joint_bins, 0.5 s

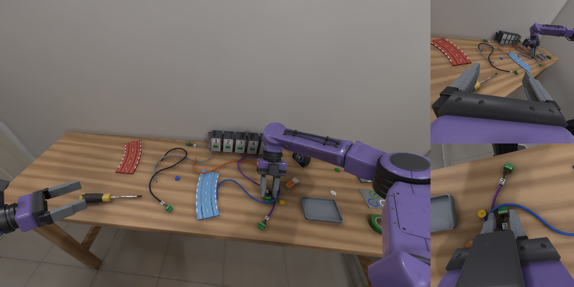R joints 91 55 72 81 -22 -119 -96, 452 -313 825, -52 20 -83, 36 93 0, 32. L joints 138 65 9 98 46 -62 82, 529 280 941, 38 -90 -22, -89 -42 19, 94. Torso joints 691. Base. Camera 131 -22 1414, 72 -20 -67, -27 -96 0

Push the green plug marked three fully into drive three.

130 137 131 144 108 143 129 87 128 128 128 128 128 128 128 255 128 128 128 128
